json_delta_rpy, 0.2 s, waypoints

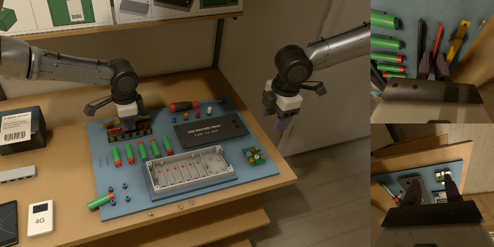R -4 -237 124, 0 0 -100, -100 -1 0, 51. L 166 144 43, 0 -1 -100, 100 1 0, 16. Base. Camera -503 213 688, 67 -25 -69, -31 -95 4

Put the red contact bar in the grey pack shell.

{"right": {"position": {"x": 0.0, "y": 0.0, "z": -0.1}}, "left": {"position": {"x": 0.2, "y": 0.2, "z": 0.3}, "rotation": {"roll": 0.4, "pitch": 0.3, "yaw": 0.0}, "grip": 0.00}, "base": {"forward": 0.0, "left": -0.1, "turn_left": 0.0}}
